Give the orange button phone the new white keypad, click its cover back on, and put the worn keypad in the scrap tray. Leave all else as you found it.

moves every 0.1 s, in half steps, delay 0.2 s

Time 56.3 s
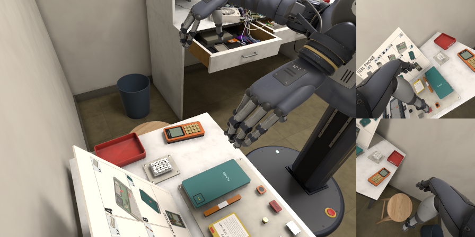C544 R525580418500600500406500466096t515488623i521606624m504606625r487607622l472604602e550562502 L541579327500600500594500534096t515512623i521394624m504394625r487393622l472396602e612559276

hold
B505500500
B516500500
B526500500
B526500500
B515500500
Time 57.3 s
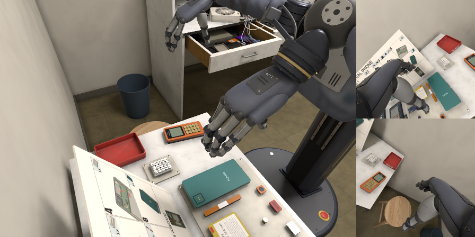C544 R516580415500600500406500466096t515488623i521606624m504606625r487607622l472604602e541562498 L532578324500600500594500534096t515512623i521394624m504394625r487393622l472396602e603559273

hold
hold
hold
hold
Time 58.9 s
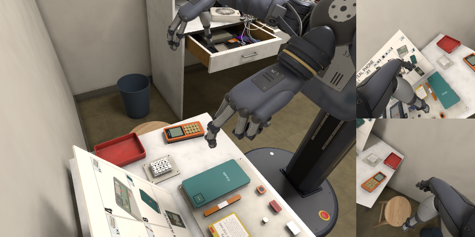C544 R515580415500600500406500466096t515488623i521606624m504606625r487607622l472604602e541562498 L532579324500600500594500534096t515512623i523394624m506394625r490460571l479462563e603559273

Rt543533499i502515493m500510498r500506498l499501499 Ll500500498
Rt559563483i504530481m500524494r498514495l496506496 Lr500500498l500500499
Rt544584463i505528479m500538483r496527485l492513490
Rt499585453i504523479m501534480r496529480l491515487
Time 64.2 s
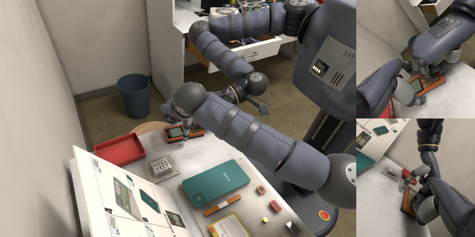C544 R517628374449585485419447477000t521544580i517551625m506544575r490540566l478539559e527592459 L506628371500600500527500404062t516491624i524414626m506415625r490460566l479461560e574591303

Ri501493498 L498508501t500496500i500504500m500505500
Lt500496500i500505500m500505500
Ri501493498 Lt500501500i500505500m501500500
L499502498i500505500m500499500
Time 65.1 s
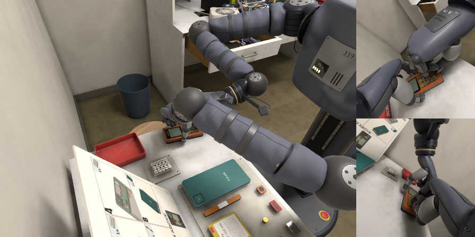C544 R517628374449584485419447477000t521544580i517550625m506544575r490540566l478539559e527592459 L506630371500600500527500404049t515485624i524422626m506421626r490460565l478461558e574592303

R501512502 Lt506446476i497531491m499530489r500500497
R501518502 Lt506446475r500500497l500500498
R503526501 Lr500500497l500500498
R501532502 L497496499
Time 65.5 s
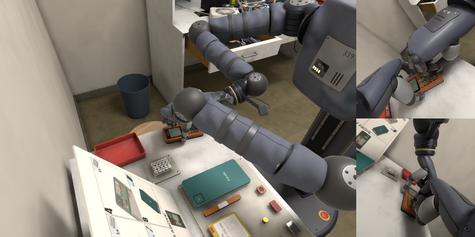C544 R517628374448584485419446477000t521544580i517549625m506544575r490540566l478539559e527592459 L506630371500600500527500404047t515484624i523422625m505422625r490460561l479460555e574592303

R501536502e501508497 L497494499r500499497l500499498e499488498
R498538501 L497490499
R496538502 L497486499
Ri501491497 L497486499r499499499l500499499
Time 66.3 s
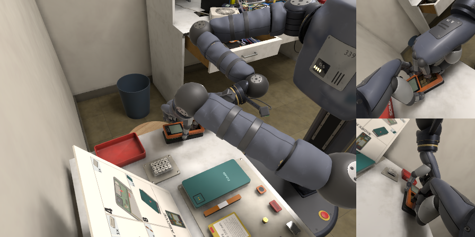C544 R517628374447583484420444478000t521544580i516552626m506544575r490540566l478539559e527592459 L507626371500600500527500404041t514480624i523424625m504425625r490458557l478458551e574589303

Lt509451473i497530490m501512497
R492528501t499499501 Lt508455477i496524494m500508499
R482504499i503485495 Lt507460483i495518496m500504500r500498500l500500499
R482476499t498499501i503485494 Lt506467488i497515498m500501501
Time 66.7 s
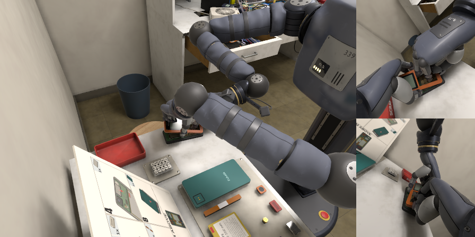C544 R517628373448584484419445478000t522545580i516552626m506544575r490540566l478539559e527592459 L506627372499600499528500404024t513475623i525432623m506441621r490458555l478458551e574590303

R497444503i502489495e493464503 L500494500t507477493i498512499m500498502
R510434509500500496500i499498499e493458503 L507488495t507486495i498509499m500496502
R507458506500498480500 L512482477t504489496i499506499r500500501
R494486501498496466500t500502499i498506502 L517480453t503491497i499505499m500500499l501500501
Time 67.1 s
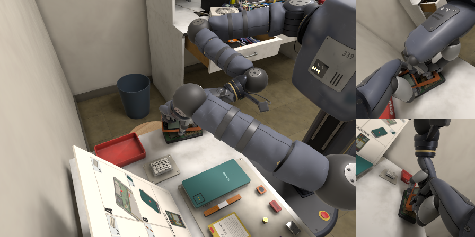C544 R516620374450585486418448477000t520542581i520541622m506544575r490540566l478539559e525586459 L506627371500600500528500404018t515469623i524434624m506439623r490457554l478458550e574589302

R484498498499496461500t501502499 L524480429t502491498i500504500
R477500501499498463500i499506502m501500500 L533480410t500494499
R473502503499498461500m501501501 L541482398t498493499i500513499m500502501
R479500502499498461500i499508503 L541490398i501510498m500502500e556498437
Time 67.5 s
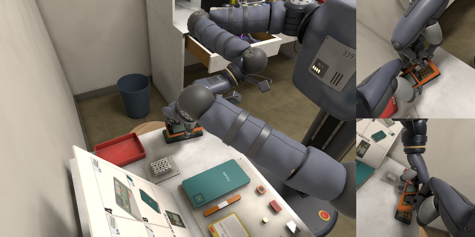C544 R516617373472595484408469475000t521543581i518543623m506543574r490540566l478539559e526584465 L510622360500600500529499404014t518464621i523432625m506438622r490457555l478458551e581588293

R477502508501500462500i498510504 L543492397m500502500e557496441
R488500503498498466500i499505502 L539490403t495496499i501508499m500503500e558496447
R497498499498498481500i500501500 L534492411e548498460
Ri500499500 L527492427500504500500t500497499i500503500m500503500e539498470
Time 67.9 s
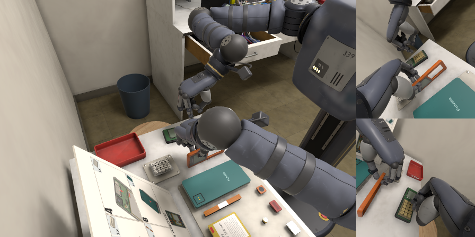C544 R513617374500599484404496473000t521544580i517549625m507544574r490540566l478539559e527583468 L518619338500600500528500404005t517460621i523440623m506440623r490457555l478458551e593587280

L519496448t500496499i500503499m500503499e526496480
L511496469i500504499
L503498488m500503499
Lt500495499m500502500
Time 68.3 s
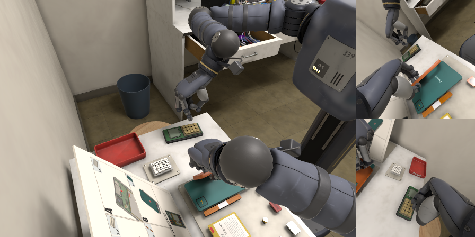C544 R514617373505598483404501473000t521544580i517548625m507544574r490540566l478539559e527583468 L524618324500600500527500404004t517461622i523441624m506442623r490457555l478458551e600587275

L500502500t500494499m500503500r500500501
Lt500493498i499504500
Lt501492497m500504499
Lt501491497i499504499
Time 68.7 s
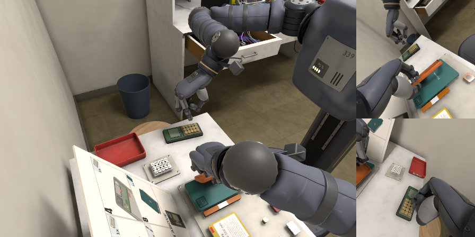C544 R514617373505598483404500473000t521544580i517548625m507544574r490540566l478539559e527583468 L524617323500600500527500404003t516461623i523443624m506443624r490457556l478458551e600587275

Rt499500505i499506502 Li500505498m500505498
Rt498495525i498523504
Rt496473541i498542502
Rt495449536i499548498l501500500
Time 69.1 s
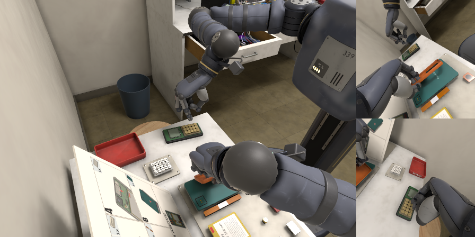C544 R514617373505598483404500473000t521544584i517552626m507544574r490540566l478539559e527583468 L524618323500600500527500404001t516459622i523443624m506444624r490457556l478458551e600587275

Rt496453518i500535495
Rt498469501
Rt499488497
hold
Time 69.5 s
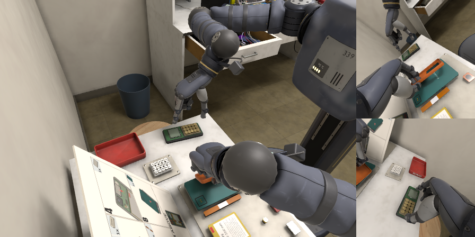C544 R514617373505598483404500473062t515496625i515602625m507544574r490540566l478539559e527583468 L524618323500600500527500404000t516459622i524444624m506444624r490457556l478458551e600587275

hold
hold
L500500500500498500500
hold
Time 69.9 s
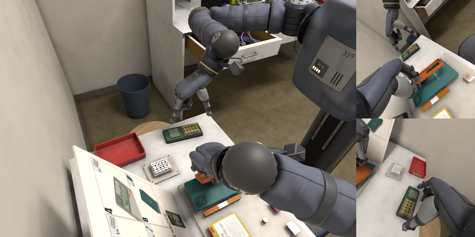C544 R514617373505598483404500473070t514488623i515604624m507544574r490540566l478539559e527583468 L524618323500600500527500404000t516459622i524444624m506444624r490457556l478458551e600587275

hold
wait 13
Lt502493498m499506498
hold
hold
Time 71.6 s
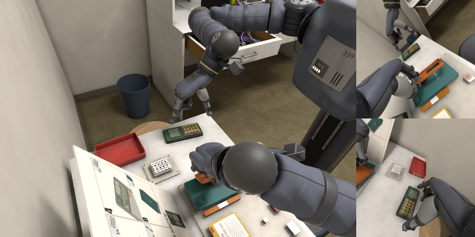C544 R514617373505598483404500473071t514488623i515604624m507544574r490540566l478539559e527583468 L524618323500600500527500404000t517459622i524444624m506444624r490457556l478458551e600587275

hold
Lt501491497i499506499
hold
hold
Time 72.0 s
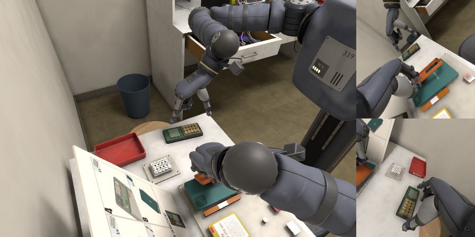C544 R514617373505598483404500473071t514488623i515604624m507544574r490540566l478539559e527583468 L524618323500600500527500404000t517459623i524444625m506446624r490457556l478458551e600587275

hold
hold
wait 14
Lt500491497m500506498
hold
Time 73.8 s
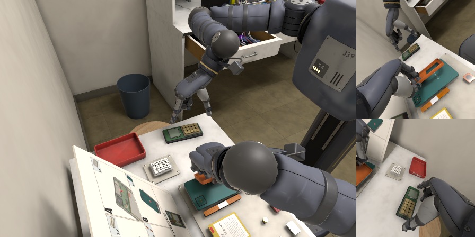C544 R514617373505598483404500473071t514488623i515604624m507544574r490540566l478539559e527583468 L524618323500600500527500404000t517459623i524445625m506445624r490457556l478458551e600587275

hold
hold
hold
R501506502t501514502i500492501
R501514502t501517499i500488501
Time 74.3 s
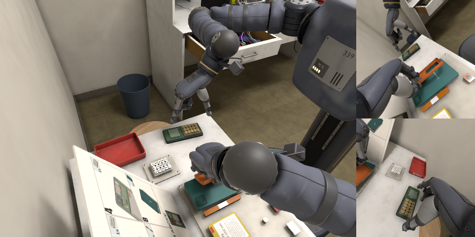C544 R514617373505598483404500473071t514488623i515604624m507544574r490540566l478539559e527583468 L524618323500600500527500404000t517459623i524445625m506446625r490457556l478458551e600587275

R501516502t500516495i500489500
R501516502t500512488i500494498
R502516504500498500500t501511485i500491488
R502516504t500505491i501488482
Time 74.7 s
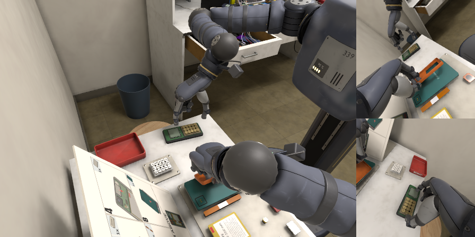C544 R514620374505598483404500473043t515508618i515590625m507544574r490540566l478539559e527584469 L524618323500600500527500404000t517459623i524445625m506446625r490457556l478458551e600587275

R501514502t500504496i501490491
R502514499t501515495i501487502m500500498r500500498l501500498
R502514499t500502498i500500497m499500500r500501500l501500500
R500514500t500507498i501492492m500500499r500500499l500500499
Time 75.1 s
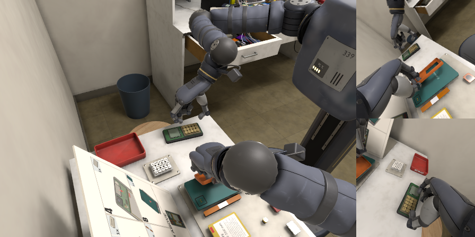C544 R514624374505598483404500472026t516518608i516575614m507544574r490540566l479539559e528586470 L524618323500600500527500404000t517459623i524445625m506446625r490457556l478458551e600587275

R500512500t499493500i499508496m500500501r500500501l500500501e500498500
R500512500t500497500i500503499
R500512500t500494500i499506499
R500514500
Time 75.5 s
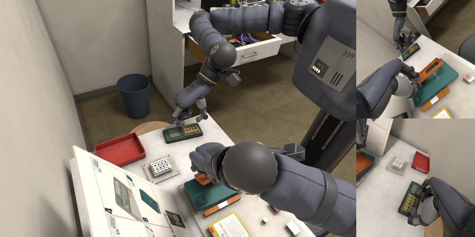C544 R514626374505598483404500472026t516519607i516577609m506544574r490540566l479539559e528587470 L524618323500600500527500404000t517459623i524445625m506446625r490457556l478458551e600587275

R500514500
R500514500
R500512500
R500510500
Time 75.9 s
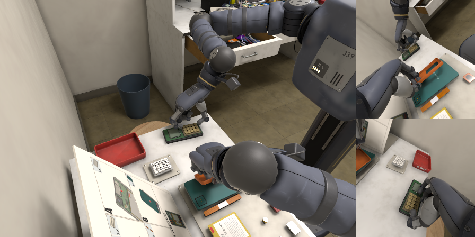C544 R514630374505598483404500472030t516516607i516578607m506544574r490540566l479539559e528589470 L524618323500600500527500404000t517459623i524445625m506446625r490457556l478458551e600587275

R500510500
R500508500
hold
hold
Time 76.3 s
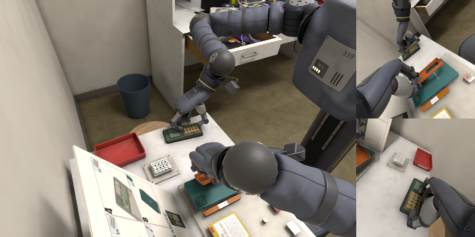C544 R514632374505598483404500472030t516516607i516578607m506544574r490540566l479539559e529590470 L524618323500600500527500404000t517459623i524445625m506446625r490457556l478458551e600587275

hold
Rt501505499i501495500
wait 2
Rt499500500i500499500
Rt499502499i500497499m500500498r500500498l500500499
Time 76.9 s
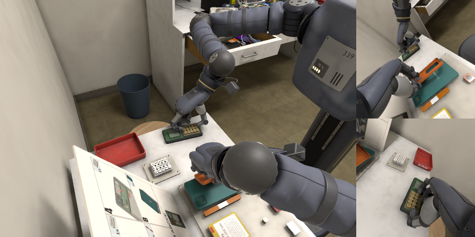C544 R514632374505598483404500472026t517519606i517575607m506544574r490540566l479539559e529590470 L524618323500600500527500404000t517459623i524445625m506446625r490457556l478458551e600587275

Rt500503499m500500497r500500497l501500497
R500498500t500504499i500496499m500500497
R500494500m500500497r500500497l501501497
R500488500m500500497r500500497
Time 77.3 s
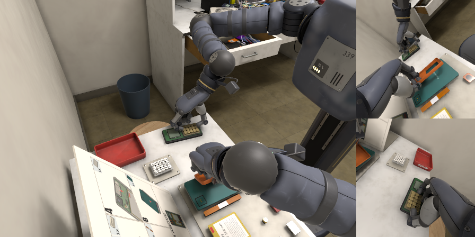C544 R514632374505598483404500472026t516519606i516575607m506544572r490540564l479539557e529590470 L524618323500600500527500404000t517459623i524445625m506446625r490457556l478458551e600587275

R500484500m500500497l500500498
R500478500m500500497r500500497l500500498
R500470500 Lt499492497i498506498m500506497
R484466494500498500500m500500497r500501498l500501498
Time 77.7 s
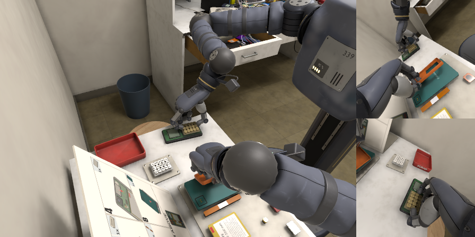C544 R514629374505598483404500472025t516519606i516575607m506544568r490540561l479540555e528588470 L524618323500600500527500404000t517459623i524445625m506446625r490457556l478458551e600587275

R459466481500494500500
R435474471500494500500e491482480
R422488466500494500500m500501499r499501499l500501499e491486469 L500500500
R417498464500492500500e491492465
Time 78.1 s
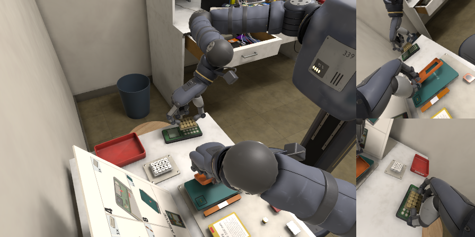C544 R508622371506598483405501469025t516519606i516575607m506544565r490541558l479540553e527584467 L524618323500600500527500404000t517460623i523445625m507447624r490457556l478458551e600587275

R415500465501494502500e492494462
R415500465499494503500
R416500462498494501500
R414500463498494501500
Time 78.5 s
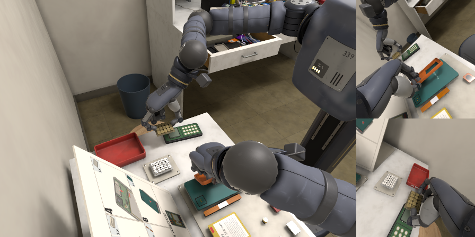C544 R489621363507599484407501465026t516519606i516575607m506545564r490542558l478541552e525583458 L524618323500600500527500404000t517460623i523445625m507447624r490457556l478458551e600587275

R414500463501494502500
R422504466501494502500
R433510470499492503500
R452514479
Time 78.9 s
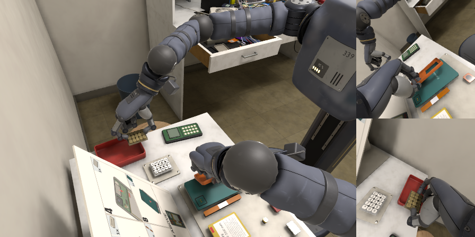C544 R471621355508599485408501460026t516519606i516575607m506545564r490542558l478541552e524582444 L524618323500600500527500404000t517460623i523445625m507447624r490457556l478458551e600587275

R476518491498498501500
R493514499
R498506501
R500500500501500502500
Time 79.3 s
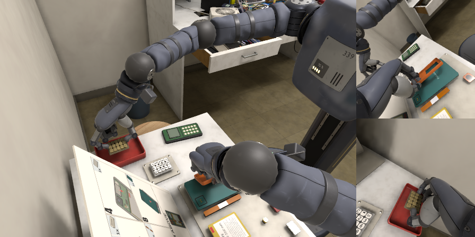C544 R463624351508598484410501457026t516519606i516575607m506545564r490542558l478541552e525583437 L524618323500600500527500404000t517460623i523445625m507447624r490457556l478458551e600587275

hold
hold
R500518500e501502502
R501534502
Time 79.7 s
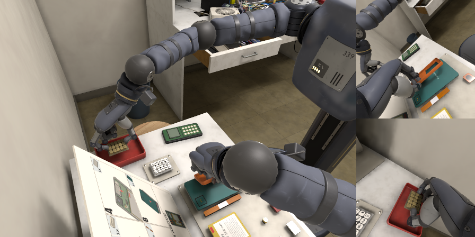C544 R462625351508599485410500456026t516519606i516575607m506545564r490542558l478541552e525583437 L524618323500600500527500404000t517460623i523445625m507447624r490457556l478458551e600587275

R501536502
R500528500
R500518500
R500512500
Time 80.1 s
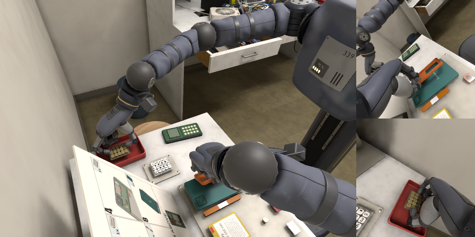C544 R462631351508599484410500457026t516519606i516575607m506545564r490542558l478541552e526586437 L524618323500600500527500404000t517460623i523445625m507447624r490457556l478458551e600587275

R500506500
R502504499
Lt500491497i500504498m499505496
hold
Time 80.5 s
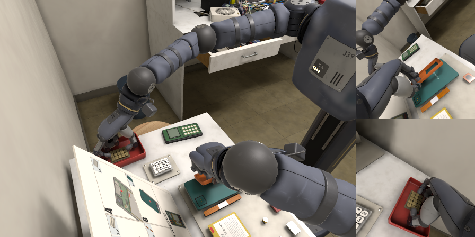C544 R462633351507599485410500457026t516519606i516575607m506545564r490542558l478541552e526587437 L524618323500600500527500404000t517460623i523445625m507447624r490457556l478458551e600587275

hold
hold
Rt500502500i500496499r500501500
Rt500501500i500499500r500501500
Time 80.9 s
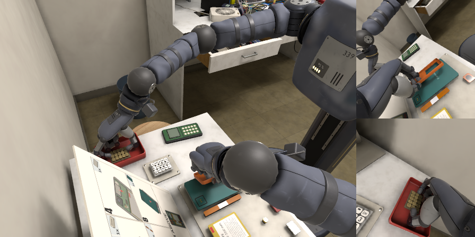C544 R463633351507599484410500457026t516519606i516575607m506545564r490542558l478541552e526587437 L524618323500600500527500404000t517460623i524445625m506446623r490457556l478458551e600587275

Rt500499500i500501500r500499500
Rt499498500i500502500r500499500
hold
Rt500499500
R500498500m500499504r500500502l500499501
